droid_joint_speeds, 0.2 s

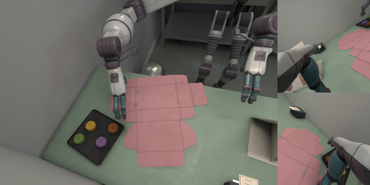R joints 98 59 -54 77 80 -66 -7, 870 -485 1009, 1 1 -100, 94 33 1, 119, tips 21 -44 130, 30 160 131, 6 160 131. L joints 87 28 -54 126 25 -107 64, 681 12 1025, 21 0 -98, -98 -1 -21, 119, tips 21 45 130, 30 -160 130, 6 -160 131. Torso joints 413. Base. Camera 1202 -200 1654, -49 -29 -82, -33 93 -14

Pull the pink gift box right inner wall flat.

[-0.02, 0.04, 0.02, 0.01, 0.04, 0.02, -0.03, 0.00, 0.000, 0.000, 0.000, 0.000, 0.000, 0.000, 0.000, 0.000, 0.000, 0.02, -0.04, -0.03, 0.01, -0.02, -0.05, 0.01, 0.00, 0.000, 0.000, 0.000, 0.000, 0.000, 0.000, 0.000, 0.000, 0.000, 0.000, -0.040, -0.059, 0.00]
